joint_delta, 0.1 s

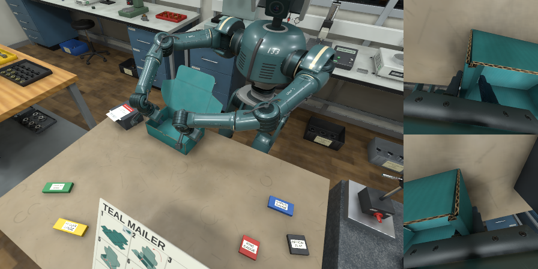R joints 90 32 -120 65 -68 88 17, 477 -278 25, -43 -8 -90, 19 -98 0, 9. L joints 79 -2 -97 55 -71 86 64, 438 -65 38, -42 -12 -90, 17 -98 5, 38. Torso joints 435. Base. Camera 857 372 719, -50 -46 -74, -70 72 3

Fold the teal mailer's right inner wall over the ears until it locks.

R499498500495502504499491 L496477484474496519510496 B500500500
